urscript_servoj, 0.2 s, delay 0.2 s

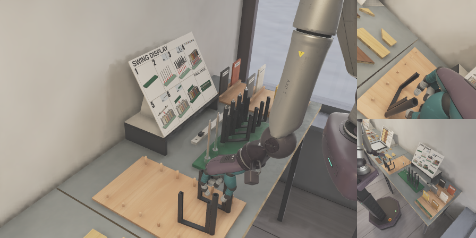R joints -24 37 9 132 -122 37 161, 421 138 151, 5 -1 -100, 97 -22 5, 17, tips 15 25 124, 15 69 125, 7 44 74, -10 40 66, -22 39 60. Torso joints 829. Base. Camera 393 773 773, 17 -83 -53, -98 -21 1
servoj([-0.4232, 0.6449, 0.1506, 2.3038, -2.1276, 0.6444, 2.8091])
rq_move(211)
set_thumb([0.015, 0.025, 0.124])
set_index([0.015, 0.069, 0.125])
set_middle([0.007, 0.044, 0.074])
set_ring([-0.010, 0.040, 0.066])
set_little([-0.022, 0.039, 0.060])
set_torso([0.829])
set_base([0.000, 0.000, 0.0000])

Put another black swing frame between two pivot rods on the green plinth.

servoj([-0.4135, 0.6826, 0.1574, 2.2994, -2.1684, 0.6686, 2.8486])
set_thumb([0.014, 0.025, 0.124])
set_middle([0.006, 0.043, 0.074])
set_base([0.000, 0.000, -0.0001])
